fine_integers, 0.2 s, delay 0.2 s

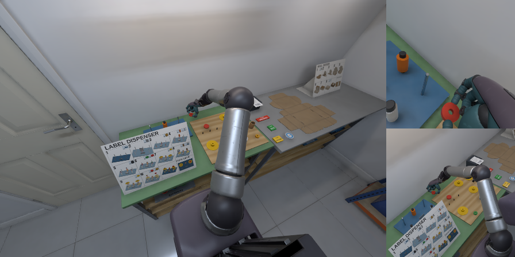R 676 -127 115, -11 26 -96, 93 36 -1, 16, tips 17 25 106, 17 68 108, 7 44 68, -9 41 60, -21 40 54. Base. Camera 16 123 763, 62 -25 -75, -37 -93 0
67627,-12691,11518,-16341,-23937,-2240,1575,1748,2508,10643,1709,6773,10801,654,4394,6800,-949,4066,6008,-2103,4006,5404,0,0,0

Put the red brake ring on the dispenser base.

68305,-1113,13520,-14582,-24944,-2101,1205,1734,2667,10552,1812,6366,10682,656,4393,6811,-971,4004,5992,-2065,4005,5388,4,4,0
